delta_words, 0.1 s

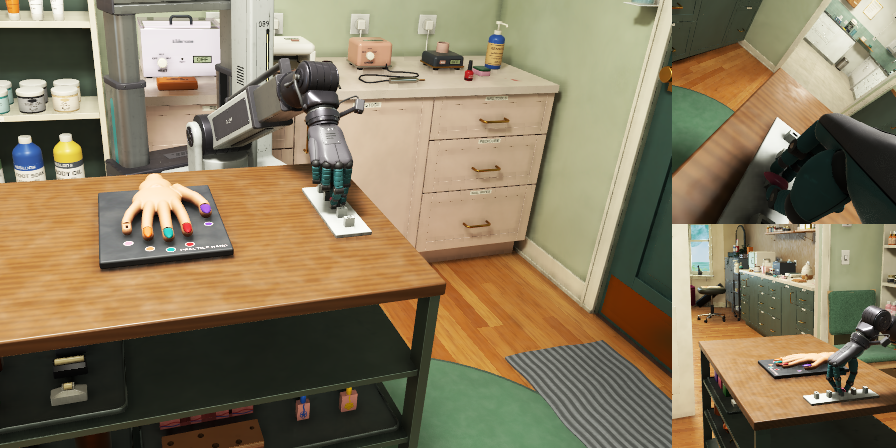R 30 491 1135, 1 100 -1, 29 -1 -96, 10, tips 15 34 122, 23 59 122, 6 60 123, -8 32 78, -18 32 70. Camera 524, 3 44 90, 100 -6 0

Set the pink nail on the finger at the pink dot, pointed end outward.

R close 10t500502500i500497499m500495500r500499499l500500500
